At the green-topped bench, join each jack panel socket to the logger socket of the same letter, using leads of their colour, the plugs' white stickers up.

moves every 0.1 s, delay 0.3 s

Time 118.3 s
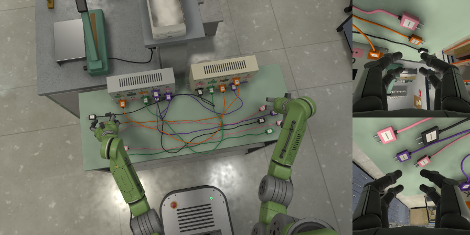C576 R614768338503593537400500509036t518474646i518526646m482526646r482474647e590730244 L421766316463573557416500446036t518526646i518474647m482474646r482526647e476739212

R491499499504514499500 L508500495502481501500
R491499498506514498500 L508499495501481501500
R490499498508513496500 L508499494500481501500
R489498499509513495500 L509500494500481500500
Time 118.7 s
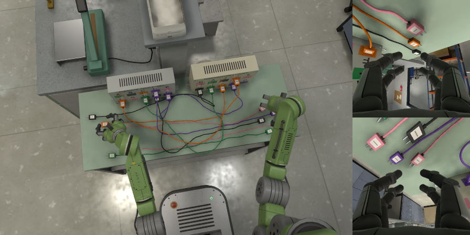C576 R610767339513592537405501532036t518474646i518526646m482526646r482474647e587730243 L425766313443569545437500422036t518526646i518474647m482474646r482526647e480740211

R489499498509514495500 L509500495500481499500
R489500498508514495500 L508499497500480500500
R489500498508513495500 L507500497500480500500
R491501498508513494500 L506502498500481500500
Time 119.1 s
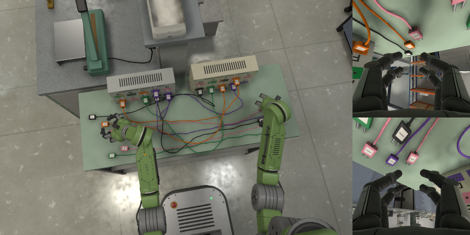C576 R606767339524587543412501548036t518474646i518526646m482526646r482474647e583733238 L428766311433568530459500409036t518526646i518474646m482474646r482526647e481739217

R493504497507514494500 L505505499500481499500
R494508497507514493500 L503509499500481499500
R496511497506512493500 L502511499500482500500
R497511497505509494500 L501509499500487500500
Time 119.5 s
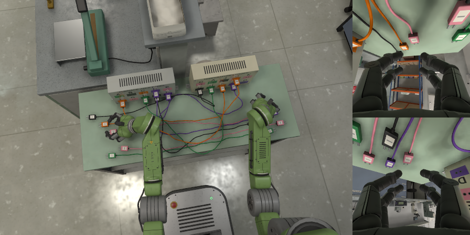C576 R603767338540579546424500565036t518474646i518526646m482526646r482474647e580735234 L431767309427568510486500401036t518526646i518474646m482474646r482526647e482736227

R499506498504506496500 L500505499500492500500
R500502498 L500503498500496499500
R500500498501500499500
L500499499501500500500
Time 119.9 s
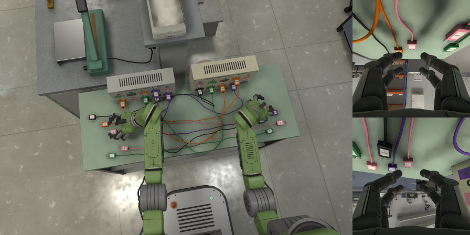C576 R601771337556570545437500578036t518474646i518526646m482526646r482474647e578738234 L432771309427568491512500401036t518526646i518474646m482474646r482526647e482732237

hold
hold
R503504500500501500500 L497504499
R506508499500503500500 L494508498
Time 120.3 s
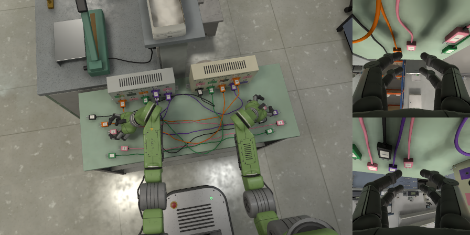C576 R601772337558568545439500579036t518474646i518526646m482526646r482474647e578739233 L432772309428568489515500401036t518526646i518474646m482474646r482526647e481732238

R507513499 L492513498
R507516500500501500500 L493516498
R505514500 L496514498
R502509500 L498509498500500500500
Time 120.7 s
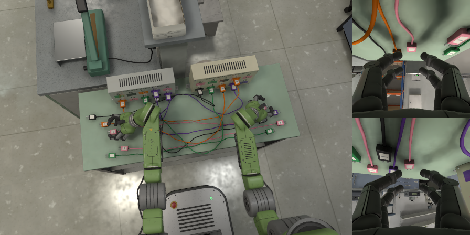C576 R603774337559568543441500581036t518474646i518526646m482526646r482474647e578739234 L430774308428568489515500401036t518526646i518474646m482474646r482526647e481732238

R500505499 L500504499
R500501499500500501500
hold
L500500499
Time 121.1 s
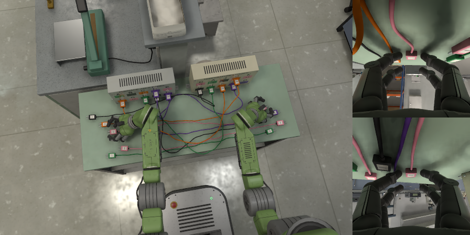C576 R604780338559568543441500581036t518474646i518526646m482526646r482474647e578740234 L428779308428568489515500401036t518526646i518474646m482474646r482526647e480734238

hold
Rt500502500i500498500m500498500r500503500 Lt500497500i500502500m500502500r500497500
Rt500504500i500496500m500496500r500505500 Lt500495500i500504500m500505500r500495500
Rm500496500
Rt500504500i500496500m500496500r500505500 Lt500495500i500505500m500505500r500495500
Rt500504500i500496500m500496500r500505500 Lt500495500i500505500m500505500r500495500
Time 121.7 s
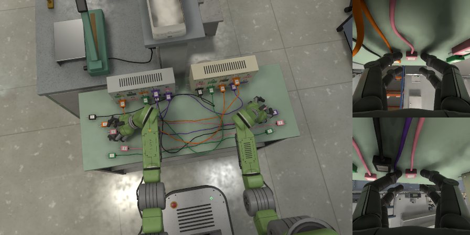C576 R604780338559569543441500581036t518474646i518526646m482526646r482475647e578740234 L428780308428568489515500401035t518526646i518474646m482474646r482526647e480734238

Rt500504500i500496500m500496500r500505500 Lt500495500m500505500r500495500
Rt500504500i500496500m500496500r500505500 Lt500495500i500505500m500505500r500495500
Rt500504500i500496500m500496500r500505500 Lt501500500i500502500m500505500r500495500
Rt500499500i500501500m500496500r500505500 Lt500501500i500500499m500505500r500495500
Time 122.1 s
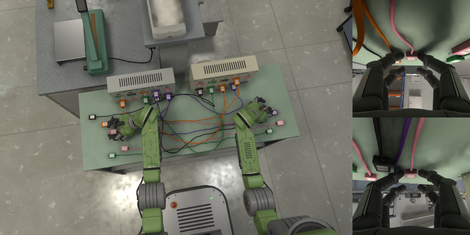C576 R604780338559569543441500581026t518480646i518522646m482521646r482481647e578740234 L428780308428568489515500401024t518519646i518479646m482480646r482520647e480734238

Rt500499500i500501500m500496500r500505500 Li500500499m500505500r500495500
Rm500496500r500505500 Lm500505500r500495500
Rm500496500r500505500 Li500499500m500505500r500495500
Rm500496500r500505500 Lm500505500r500495500
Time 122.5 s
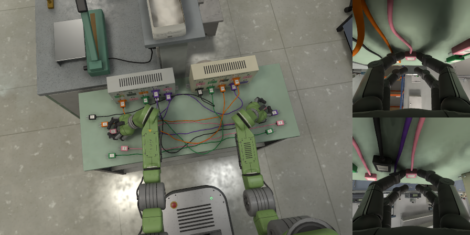C576 R604780338559569543441500581021t518482647i518519647m482517646r482486647e578740234 L428780308428568489515500401022t519517647i518480647m482485647r482515647e480734238

Rm500496500r500505500 Lm500505500r500495500
Rm500496500 Lt500496499i500505499m500505498r500495498
Rm500496500 Lt500486494i500519493m500518490r500482490
Rm500495500 Lt500477489i500531486m500529481r500471481
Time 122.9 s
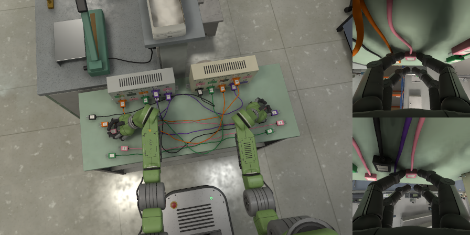C576 R604780338559569543441500581023t518481646i518520646m482512646r482492647e578740234 L428780308428568489515500401023t518517647i518479646m482492647r482508647e480734238

Rm500495500 Lt500482492i500526489m500524486r500476486
Rt500507498i500490497m500491496r500511495 Lt500490497i500516495m500514493r500485493
Rt500512496i500483494m500484492r500518491 Li500515495r500486493
R500498499t500512496i500483494m500484491r500519490 L500498499t500490496
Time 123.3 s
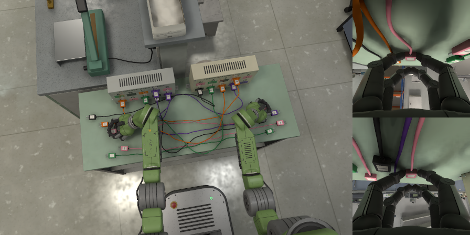C576 R604780338559569543441500581023t518481647i518520646m482508647r482494647e578740234 L428780308428568489515500401018t518515646i518481646m482495645r482505645e480734238

R499494499 L500494499
R498487499 L500489499500501500500
R495480500500497500500 L502482500500504500500
R490475499500493500500 L504477502500509500500
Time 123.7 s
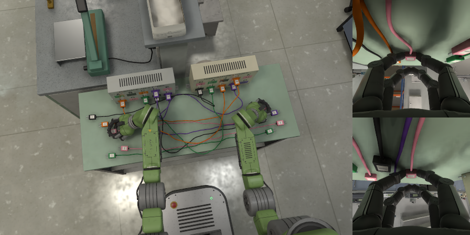C576 R604780338559569543441500581018t518483646i518518646m482507646r482496647e578740234 L428780308428568489515500401018t518515646i518481646m482495645r482505646e480734238

R482472500500490500500 L506476503500514500500
R476471500500487499500 L508478505500517500500
R470471501500486500500 L510484507500518500500
R465472502500485500500 L511490509500519500500
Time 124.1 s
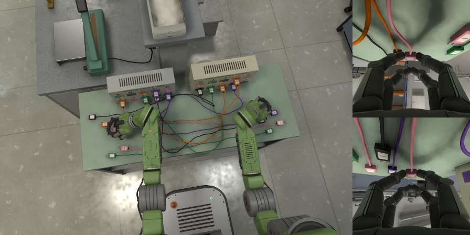C576 R602772338557569546437500578018t518483646i518518646m482507646r482496647e578739233 L429773309427568494508500400018t518515646i518481646m482495645r482505646e481733236

R463474503500485500500 L512496510500519500500
R463476503500486500500t500512495i500483494m500483491r500519490 L513498510500519500500
R464483502500486500500 L513499509500519500500
R463490502500485500500 L513499510501519500500
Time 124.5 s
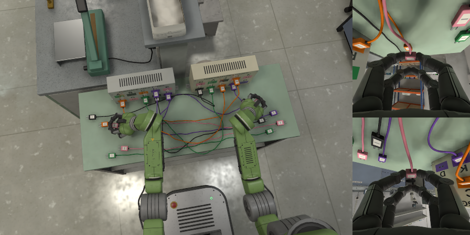C576 R589760339546568556423500563018t518483646i518518646m482507646r482496647e577736231 L433766313428568513482500402018t518515646i518481646m482495645r482505646e482735228

R463496502500485501500 L512500510501519500500
R463498502500485501500 L512500509500519500500
R464500502500485500500 L513499509500519500500
R464500502500485500500 L513499510500519500500
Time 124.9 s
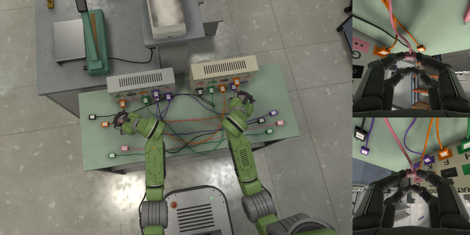C576 R572753340533568565411501545018t518484646i518518646m482507646r482496646e575735231 L439766318435568533455500411018t518515646i518481646m482495645r482505646e483737222

R463500502500485501500t500513495i500481493m500481490r500521489 L513500509500519500500
R463499502500485501500 L512500509501519500500
R464499502501486500500 L512499509501519500500
R466499502501486500500t500515494i500479492m500479489r500522488 L511500509500519500500
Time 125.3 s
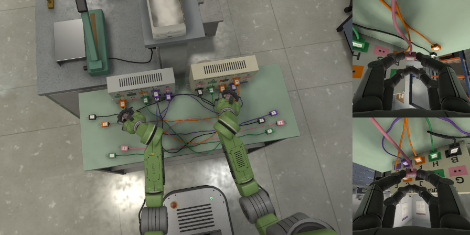C576 R556753342518569571403501524018t518484646i518518646m482507646r482496646e574735231 L445766323447568550431500427018t518515646i518481646m482495645r482505646e483739217

R471499503500485500500 L509502509500519500500
R476501504500485501500i500479491r500522487 L507505509500519500500
R484504506500488501500t500517493i500476489m500476486r500525485 L505508509500519500500
R491506506500492500500t500518492i500474488m500475485r500527483 L502510507500518500500
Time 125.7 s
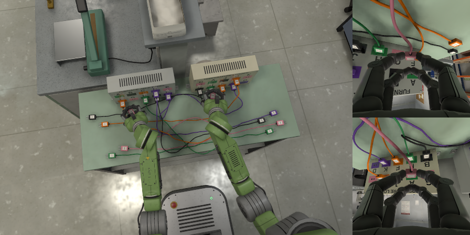C576 R540753343503568573400501503018t518484646i518517646m482507646r482496647e571735232 L451766328463568563414500450018t518515646i518481646m482495645r482505646e482740214

R496505505500495500500 L500509505500514500500
R498504502 L500506502501509500500
R500502500 L500502500
hold
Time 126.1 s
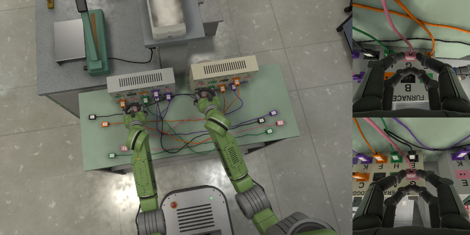C576 R532754345491569572401500487017t518484646i518517646m482507646r482496646e571735235 L453769332479568570404500472018t518515646i518481646m482495645r482505646e480741214

R501499499 L501499499
hold
hold
hold
